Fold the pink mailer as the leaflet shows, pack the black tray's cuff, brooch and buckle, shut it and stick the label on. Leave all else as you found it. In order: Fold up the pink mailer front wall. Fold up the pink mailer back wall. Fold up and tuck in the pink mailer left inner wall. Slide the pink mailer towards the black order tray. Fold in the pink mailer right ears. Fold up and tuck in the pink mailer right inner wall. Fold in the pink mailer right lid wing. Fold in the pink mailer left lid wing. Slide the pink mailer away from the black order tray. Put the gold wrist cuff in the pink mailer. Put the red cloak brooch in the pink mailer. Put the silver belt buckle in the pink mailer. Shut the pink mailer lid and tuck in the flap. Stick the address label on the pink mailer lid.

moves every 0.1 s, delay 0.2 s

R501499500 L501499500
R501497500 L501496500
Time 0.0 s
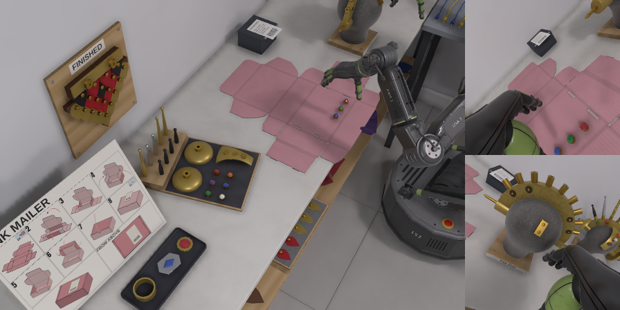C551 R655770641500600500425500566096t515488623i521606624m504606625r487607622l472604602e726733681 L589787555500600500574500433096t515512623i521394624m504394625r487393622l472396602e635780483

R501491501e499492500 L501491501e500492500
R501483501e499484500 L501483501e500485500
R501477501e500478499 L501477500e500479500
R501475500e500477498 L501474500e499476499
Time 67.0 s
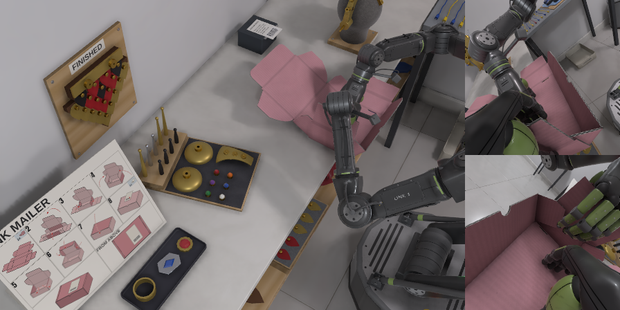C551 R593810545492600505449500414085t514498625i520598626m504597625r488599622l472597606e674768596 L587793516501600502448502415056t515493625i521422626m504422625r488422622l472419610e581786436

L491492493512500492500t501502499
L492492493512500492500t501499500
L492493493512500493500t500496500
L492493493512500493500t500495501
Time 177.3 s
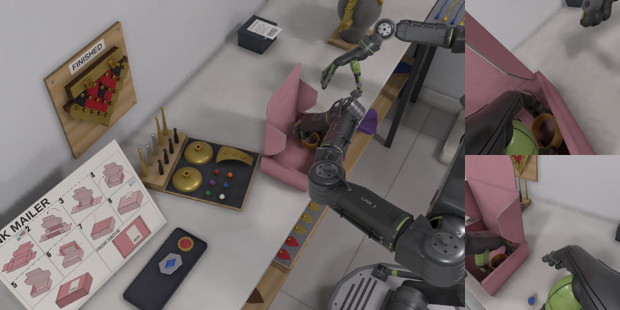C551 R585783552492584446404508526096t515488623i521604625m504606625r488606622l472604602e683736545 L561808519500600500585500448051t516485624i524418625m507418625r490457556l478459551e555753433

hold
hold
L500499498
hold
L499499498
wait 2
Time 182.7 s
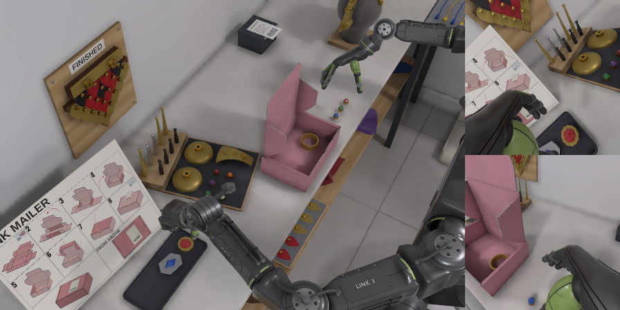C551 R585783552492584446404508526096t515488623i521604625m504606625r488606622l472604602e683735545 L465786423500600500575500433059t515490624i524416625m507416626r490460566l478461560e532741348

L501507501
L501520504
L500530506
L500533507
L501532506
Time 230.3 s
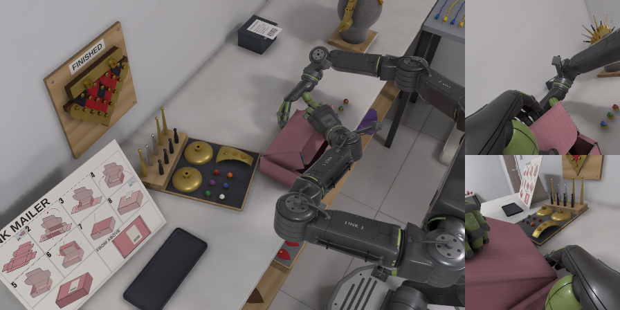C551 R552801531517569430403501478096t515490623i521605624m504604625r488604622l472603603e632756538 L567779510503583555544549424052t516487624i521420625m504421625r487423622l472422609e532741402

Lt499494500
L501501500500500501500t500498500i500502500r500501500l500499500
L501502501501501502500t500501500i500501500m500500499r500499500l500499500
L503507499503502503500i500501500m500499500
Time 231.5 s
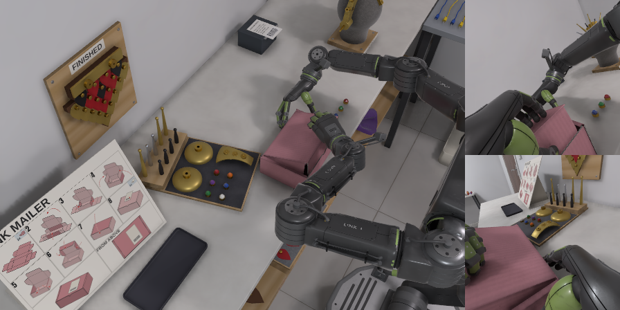C551 R551801531517569430403501478096t515490623i521603625m504604625r488604622l472603603e631756537 L571787508504587549544542421050t517485624i521420625m504420626r487424622l472423609e533742405

L506513492484498520500t500504500i500497500m500498500r500498500l500497500e519475534
L502518495490499520500t499506500i500494500m500493500r500488499l500488500
L498518498496499509500m500493500r500489500l500489500
L497512499499500502500i500497500
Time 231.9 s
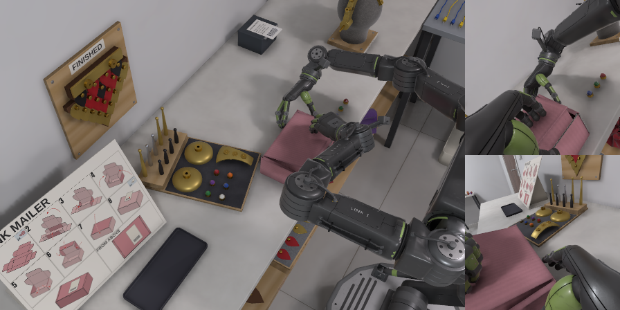C551 R551801531517569430403501478096t515490623i521603625m504604625r488604622l472603603e630756537 L572791505495596528548527416055t517489624i521418625m504418625r487424622l472422609e537734413

R499499498 L498504499t499501500m500496500r500498500
hold
hold
R503486505 L501489499t500502500i500498500m499498500r500498500l500498499
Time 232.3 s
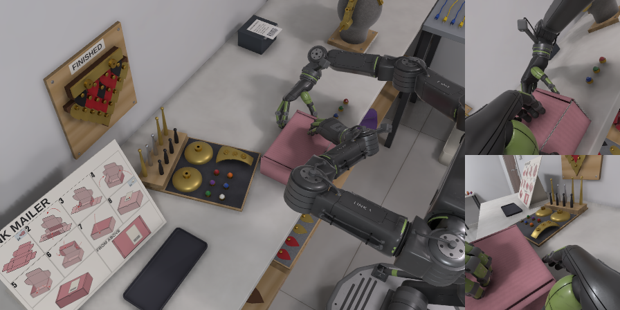C551 R551801531517569430403501478096t515490623i521603625m504604625r488604622l472603603e630756537 L571796505487596524546528416066t516493624i521413625m504412625r487413622l472411609e539735416

R505473511 L500479497i500497500
R507460514 L495470485i500498500m500501500e494480486
R509455513 L491465475e490474475
R507468508 L493458480e494471478
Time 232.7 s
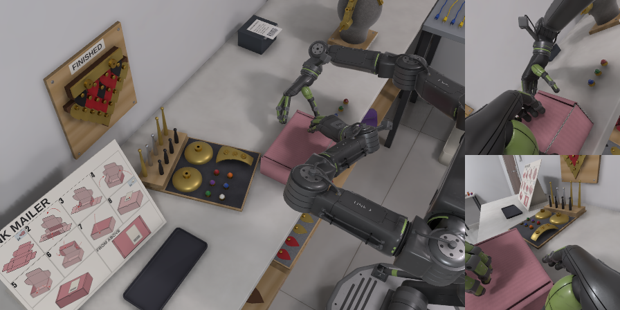C551 R551795534517569430403501478096t515490623i521603625m504605625r488604622l472602603e630753538 L571792505487596524546528416069t515494624i521412626m504409625r487411622l473412609e539733416

R503488501 L498458491e500474488
L500473499
hold
L501499500
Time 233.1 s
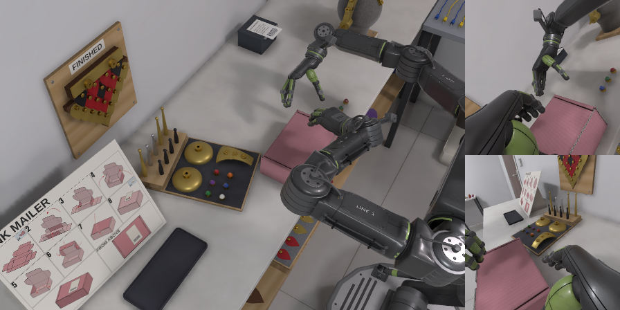C551 R554783538517569430403501478096t515490623i521603625m504605625r488604622l472602603e632748539 L568776497486596525546528416069t515495624i521411626m504411625r487411622l473412610e536721407

hold
R501498498
hold
R504498497503500500500t500516501i500490500m500488500r500489500l500491505 L494496491496504506500t500488500i500511500m500512500r500512500l499509500
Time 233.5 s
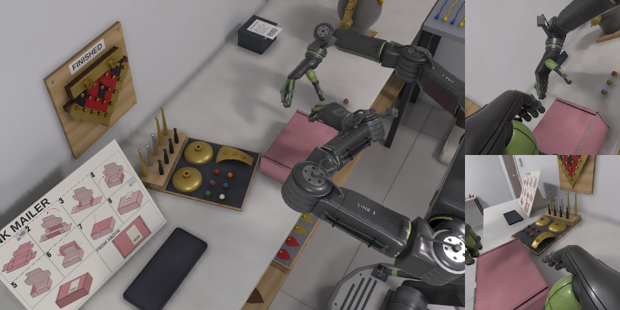C551 R554783538517569430403501478096t515490623i521603625m504605625r488604622l472602603e632748539 L568774498487596524546528416069t515495624i521411626m504411625r487411622l473412610e537720407

R510497494507502501500 L482491479489510515500
R515496492510504502500t500514501i500489500m500488500r500489500l500490504 L475487470484515522500t499488500i500511500m500512500r500512500l500508499e500469475
R517496490511504503500t500511500i500491499m500488500r500489500l500488502 L474487467482517524500t500490500i500512500m500512500r500511500l500507499e502468474
R517496490510504503500t500513500i500489500m500488500r500489500l500487501 L474489468482517523500t500491500i500505500m500505500r500505500l500503500e504472475
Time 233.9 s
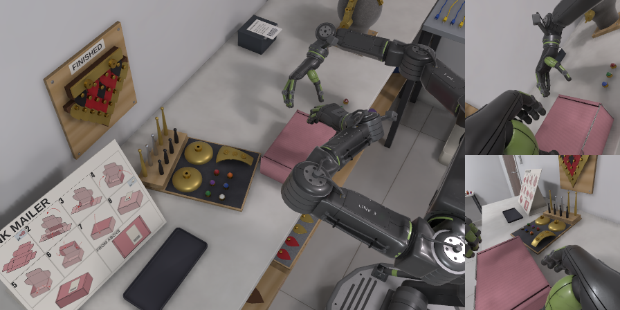C551 R556783538516573433402502479079t515501625i521594626m504596625r488596622l472595607e637747542 L564772494478596518537525411053t515487625i521419626m504419625r487420622l473420610e536716403

R516497490510504502500t500512500i500489500m500488500r500489500 L474492469481517523500t500497500i500506500m500505500r500506500l500505500
R515497491510503502500t499500500i500499500m501500500l500499499 L475493471480517522500t500497500i500503500m500502500l500504500
R515496491511503502500t500504499i500497500m500499500r500494500l499500500 L475493472479518521500
R516497491511504502500t500502500i500495500m500495500r500496500l500498500 L476495473478519521500t500493499i500505499m500503500
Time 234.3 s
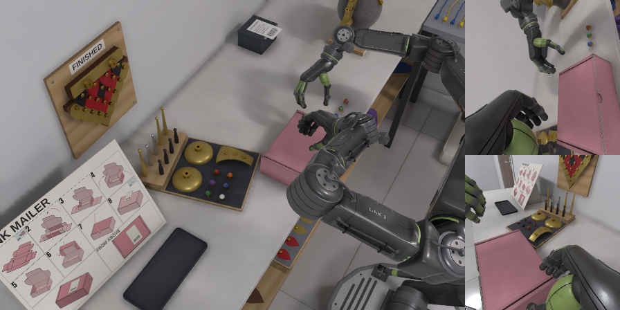C551 R563783534509583445401501485052t515515625i521582625m504582625r488583622l473579609e654744546 L551768480448585503506507400034t515477625i521428626m504428625r487428622l473425609e538704392

R516496490510504502500t500503500i500495500m500495500r500496500l500497500 L477496474478519520500t500498500i500502500m500501500e507484484
R515496490510503502500t500501500i500495500m500495500 L478497475478519519500i500499500e508485485
R515497490510503502500t500505500m500499500e522492499 L479498475478519518500t500502500i500498500e507487486
R515497491510503502500t501513498i500494499m500497499e522493497 L479499476477520518500
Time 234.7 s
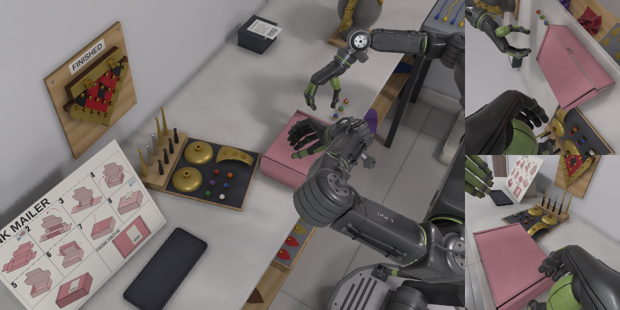C551 R569782531503591458400500491045t515518624i521577626m504578625r488577622l473578609e666741547 L540765468424565497481473406026t515473624i521433625m504432625r487431622l473429609e540696384

R515497491510504502500t500504500i500497500m500499500e521495497 L479500478476521517500
R516498490510504502500t500496500i500501500m500499500e520496496 L480502479476521516500
R516497490511503502500 L481502479476521515500e504497489
R515497490511503502500 L482503480475521514500e498506487
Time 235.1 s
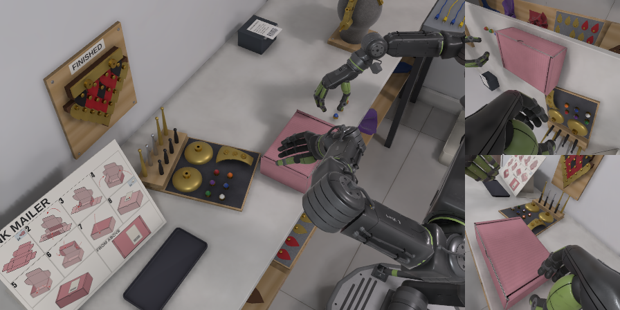C551 R575781529498596473400497496033t516526624i521572625m504575625r488576622l473577609e676738546 L530764458410543504467437430029t515475624i521431625m504431625r487431622l473429609e543691378

R515497490510504502500 L482504481475522513500e492512486
R515498491510504502500 L482505482475523512500e488518484
R515498491510503502500 L483507483474523511500e489518485
R512498492508502501500 L487505488480518508500e493514490
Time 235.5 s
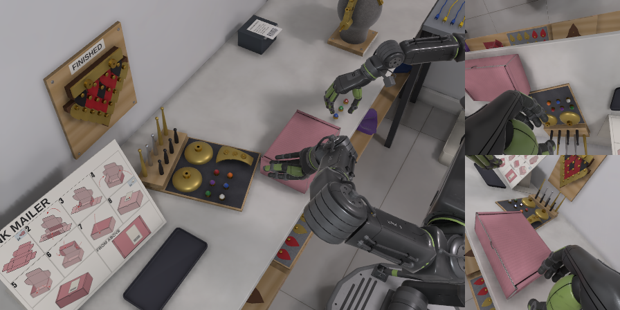C551 R582781525494599489400494501042t515519624i521575625m504575625r488576622l473577609e684737545 L521765451407528522466411469029t515475624i521431625m504431625r487431622l473429609e542693372

L494501494490508504500e497506496
R502499499
R501500500500500500500 L501499500500500501500
hold
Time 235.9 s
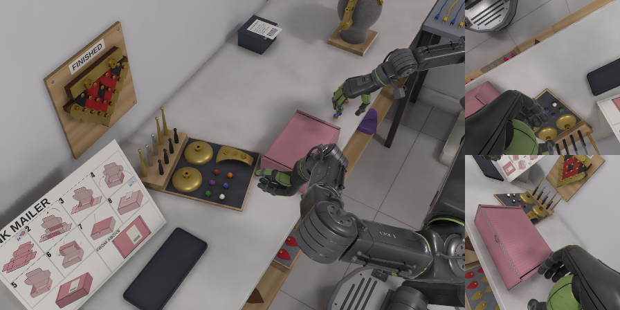C551 R587780523491600500400491504042t515519624i521575625m504575625r488576622l473577609e688737543 L516767447411526538474404503029t515475624i521431625m504431625r487431622l473429609e539699367

hold
B501498499
B503492495
B505483489
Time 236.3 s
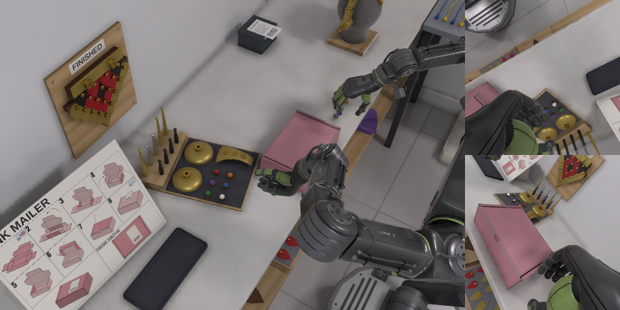C551 R587781524491600500400491504042t515519624i521575625m504575625r488576622l473577609e689737543 L516767447411525538474403503029t515475624i521431625m504431625r487431622l473429609e539698367

R501500502 B508474482
B511466477
B513458472
B515452468
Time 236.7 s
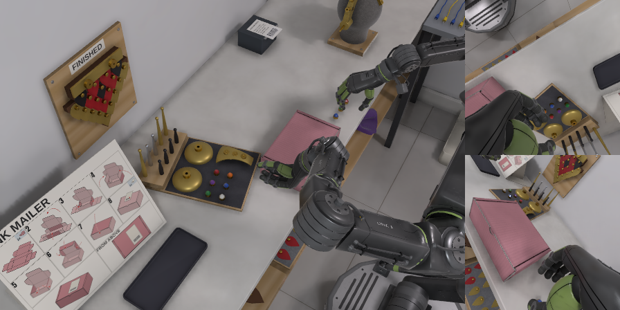C551 R593780533491600501401491508042t515519624i521575625m504575625r488576622l473577609e698737552 L520767460413525542474403504029t515475624i521431625m504431625r487431622l473429609e539698384

B517446464
B517443461
B518439459
L502499500500500500500 B518438458
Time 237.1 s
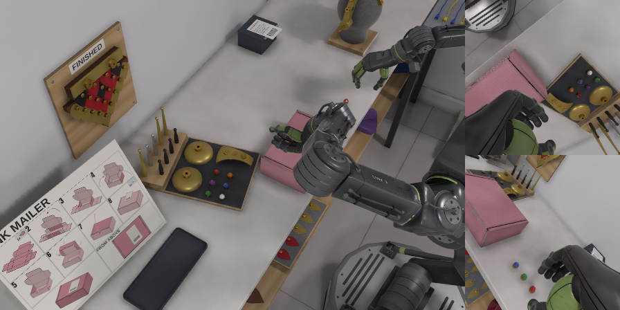C551 R609781557492600501402491516042t515519624i521575625m504575625r488576622l473577609e712737564 L529767489417525549475403506029t515475624i521431625m504431625r487431622l473429609e542698408

B519436458
L501499499 B518438458
B518440460
B517443462
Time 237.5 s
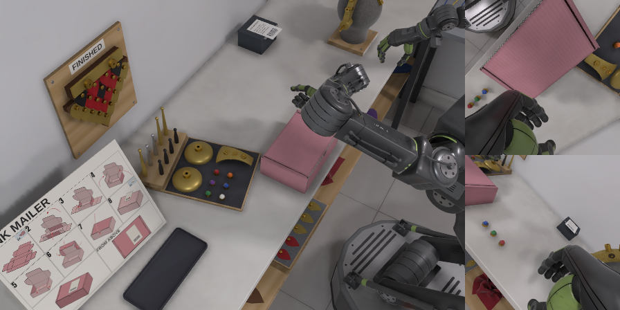C551 R635781587492600502405491529042t515519624i521575625m504575625r488576622l473577609e739737581 L548767531424525560476403510029t515475624i521431625m504431625r487431622l473429609e550699448

B516448465
B514454469
B512460473
B510468479
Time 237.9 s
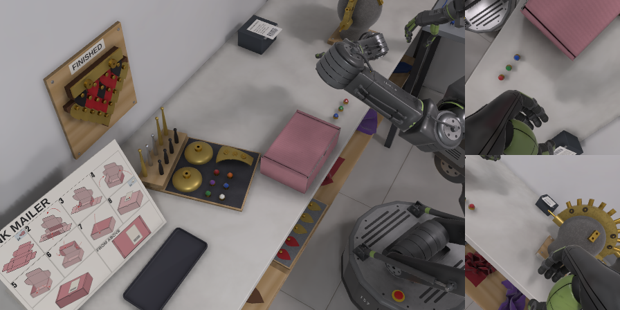C551 R663781613492600503409491540042t515519624i521575625m504575625r488576622l473577609e765737594 L570767567431525568477403513029t515475624i521431625m504431625r487431622l473429609e562699484

B508477484
B505485490
B502494496
hold
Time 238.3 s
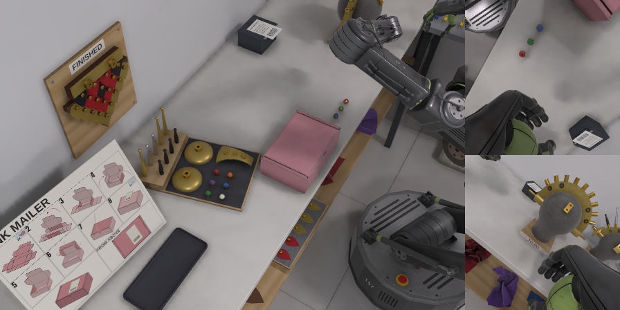C551 R681781625492600504412491546042t515519624i521575625m504575625r488576622l473577609e781737600 L585767586436525572478403514029t515475624i521431625m504431625r487431622l473429609e571699504

hold
hold
hold
hold
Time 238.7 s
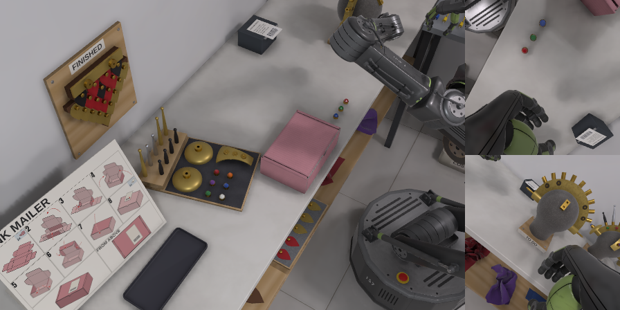C551 R682780626492600504412491546042t515519624i521575625m504575625r488576622l473577609e783737601 L585767587436525573478403514029t515475624i521431625m504431625r487431622l473429609e572699506

hold
hold
hold
L483510516e495514508
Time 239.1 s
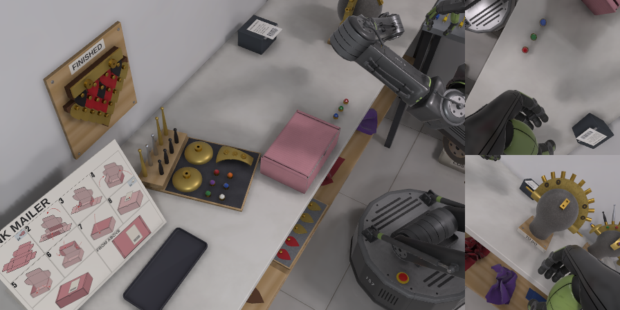C551 R683781627492600504412491547042t515519624i521575625m504575625r488576622l473577609e783737601 L586767588436525573478403514029t515475624i521431625m504431625r487431622l473429609e572699506

L467521535500499500500e490529517
L461527541
L461526541500499500500
L462525541
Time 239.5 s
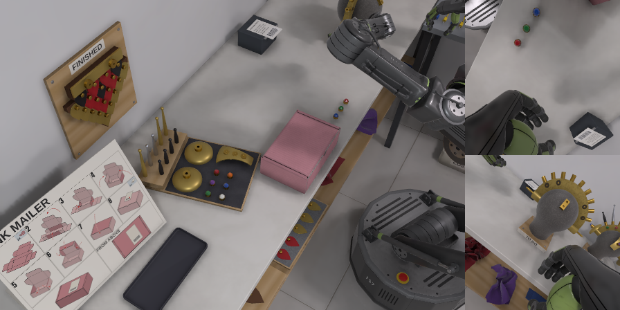C551 R683781626492600504412491547042t515519624i521575625m504575625r488576622l473577609e783737601 L579772595436525573478403514029t515475624i521431625m504431625r487431622l473429609e570705510

L462525541500499500500e500534524
L462526541500499500500
L464524537
L478514523
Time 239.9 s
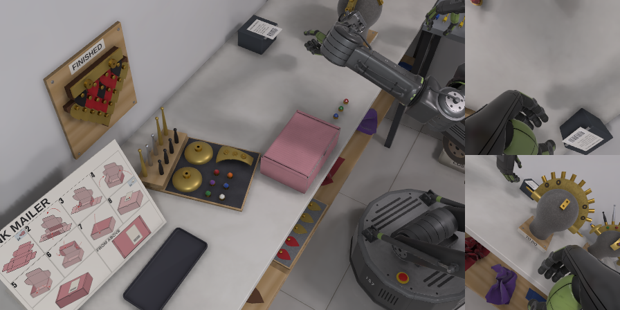C551 R683781627492600504412491547042t515519624i521575625m504575625r488576622l473577609e783737601 L562783614435525571478404514029t515475624i521431625m504431625r487431622l473429609e569717521

L493504507
hold
hold
L490504509
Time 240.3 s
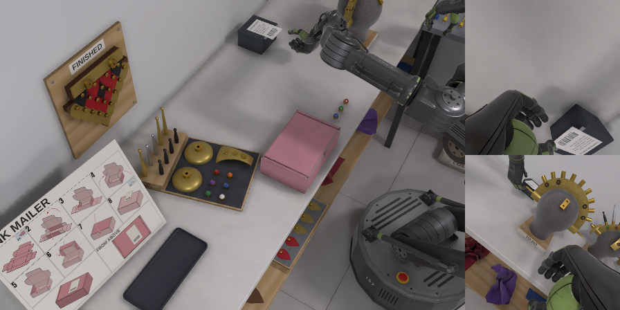C551 R682781627492600504412491547042t515519624i521575625m504575625r488576622l473577609e783737600 L552791625434525571478404514029t515475624i521431625m504431625r487431622l473429609e572725528

L481509521
L478512525
L479511523
L482507518
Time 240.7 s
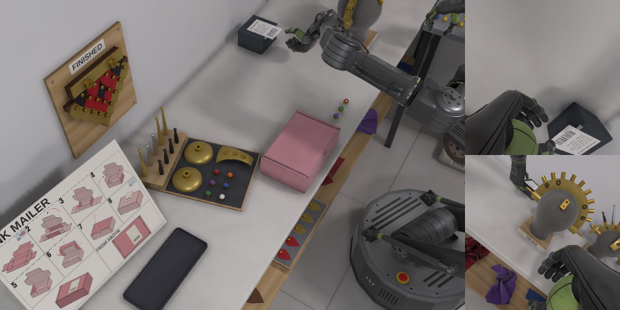C551 R683781626492600504412491547042t515519624i521575625m504575625r488576622l473577609e783737601 L548792629434525571478403514029t515475624i521431625m504431625r487431622l473429609e574729531

L486502514
L492500507
hold
hold
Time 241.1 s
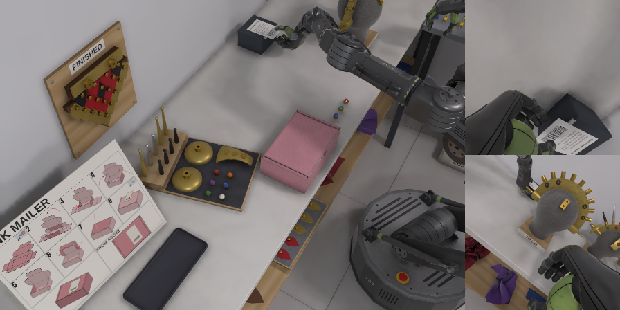C551 R683781627492600504412491547042t515519624i521575625m504575625r488576622l473577609e783737600 L540796638434525571478403513029t515475624i521431625m504431625r487431622l473429609e579738539

Lt500496500i500504500m500505500r500506500l500505500
hold
Lt500496500i500504500m500505500r500506500l500505500
Lt500496500i500504500m500505500r500506500l500505500
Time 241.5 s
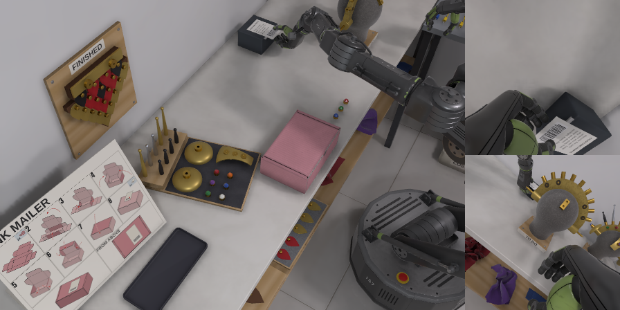C551 R683781627492600504412491547042t515519624i521575625m504575625r488576622l473577609e783737600 L540796639434525571478403513025t515474624i521433625m504433625r487434622l473431609e580738540

Li500504500m500505500r500506500l500505500
Lt500497500i500504500m500505500r500506500l500505500
Lt500496500i500505500m500505500r500506500l500505500
Li500504500m500505500r500506500l500505500
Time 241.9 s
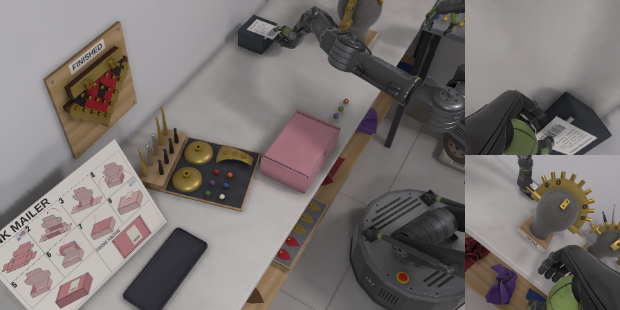C551 R683781627492600504412491547042t515519624i521575625m504575625r488576622l473577609e783737600 L540796639434525571478403513015t515469624i521438625m504440625r487441622l473437609e580738540

Lt500496500i500505500m500505500r500506500l500506500
Lt500496500i500505500m500505500l500506500
Lt500496500i500505500m500505500
Lt499496500i500505500
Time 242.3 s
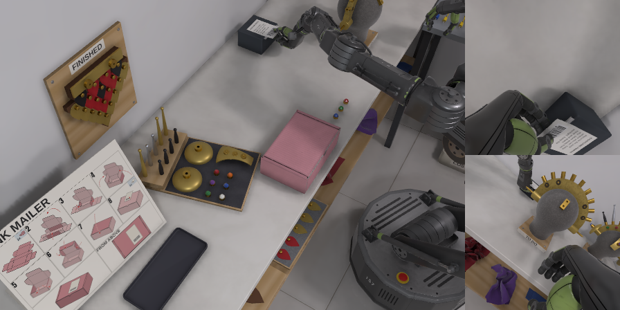C551 R683781627492600504412491547042t515519624i521575625m504575625r488576622l473577609e783737600 L540796639434525571478403513006t515465624i521443625m504446626r487448622l473444609e580738540

Lt499496500i500504500
Lt500497499i500501499m500501499r500504500l500505500
Lt501492497i499503498m500503498
Lt501488495i499505497m500505497
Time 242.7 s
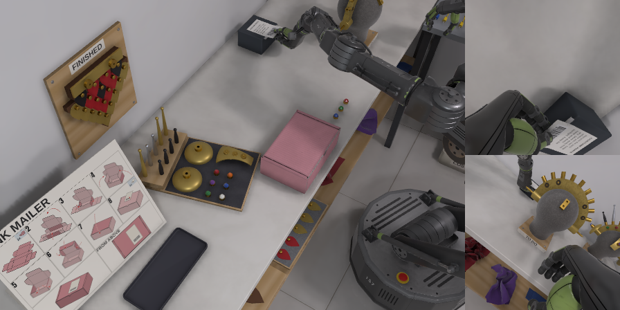C551 R683781627492600504412491546042t515519624i521575625m504575625r488576622l473577609e783737600 L540796639434525571478403513000t515462625i521448626m504448626r487449622l473447609e580738540

Lt501487495
L501498498i500505498
L503493497m501505498
L506485495
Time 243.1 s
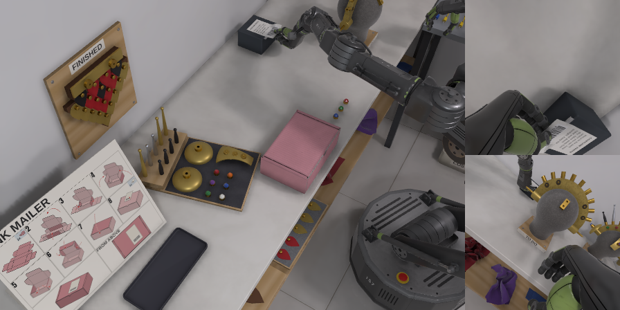C551 R682781627492600504412491547042t515519624i521575625m504575625r488576622l473577609e783737600 L540796639434525571478403513000t515460624i521449624m504449625r487453622l473451609e580738540

L513467489i499506498e492471489
L520453483
L525449475
L526454468
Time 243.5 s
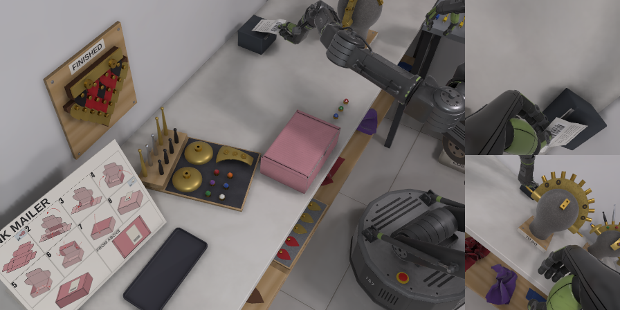C551 R682781627492600504412491547042t515519624i521575625m504575625r488576622l473577609e783737600 L544786636434525571478403513000t515460623i521449625m504449625r487453622l473452609e578732537

L526463462e488466467
L527471457e489471466
L528480451e489477463
L528487448e489483462
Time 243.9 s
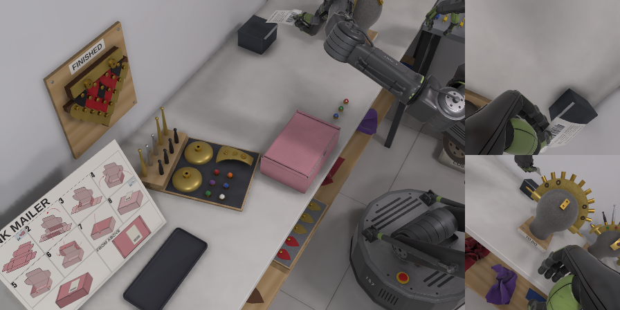C551 R683781627492600504412491547042t515519624i521575625m504575625r488576622l473577609e783737600 L556769622434525571478403513000t515460623i520449625m504450625r487453622l473452609e572715524

L528489446500500500500e491487463
L526490449e493490466
L516495468
L505498489
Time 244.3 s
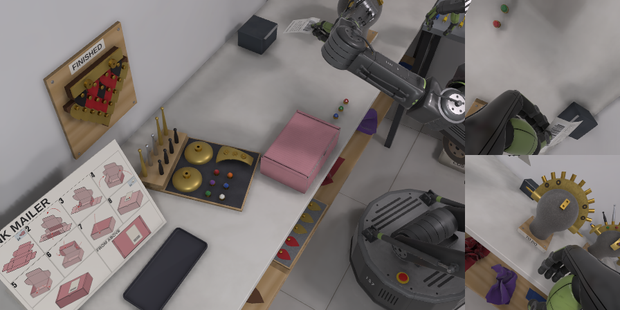C551 R682781626492600504412491547042t515519624i521575625m504575625r488576622l473577609e783737601 L568763600435525572478403513000t515460623i520449625m504450625r487453622l473452609e568707508

L500500499
hold
hold
hold
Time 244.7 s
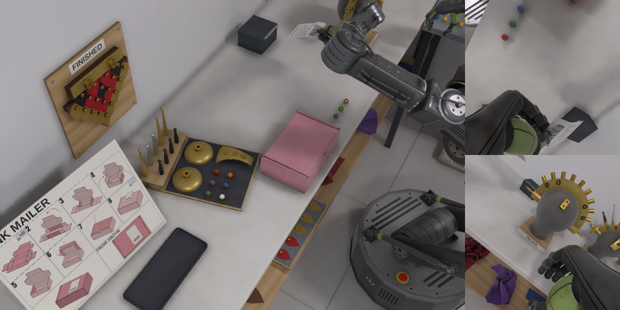C551 R682781627492600504412491547042t515519624i521575625m504575625r488576622l473577609e783737601 L571762594435525571478403514000t515460623i520449625m504450625r487453622l473452609e567706502

B499501503
Lt500489496 B497504513
B494509528
B491513543
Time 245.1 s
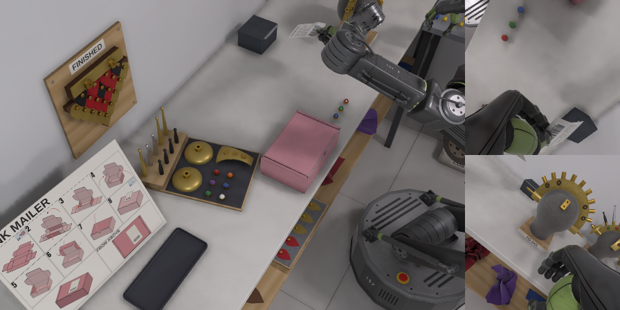C551 R682781626492600504412491546042t515519624i521575625m504575625r488576622l473577609e783737601 L570762593434525571478403514000t515460623i520449625m504450625r487453622l473452609e567706502

B488516554
B486519562
B484520568
B483521572
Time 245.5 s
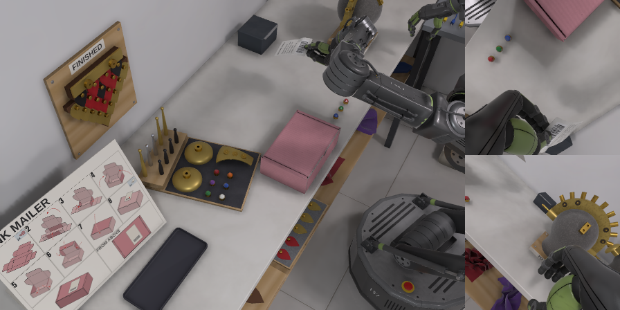C551 R662781617492600503406491533042t515519624i521575625m504575625r488576622l473577609e768737605 L556762569425525561476403510000t515460623i520449625m504450625r487453622l473452609e566706481

B483521572
B484520569
B486518563
B489516553
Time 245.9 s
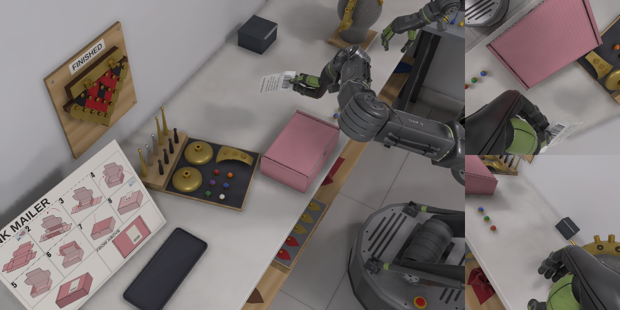C551 R635781598491600501401491512042t515519624i521575625m504575625r488576622l473577609e742737609 L542762528413525543474403505000t515460623i520449625m504450625r487453622l473452609e570706445

B491513542
B494508528
B497504514
hold
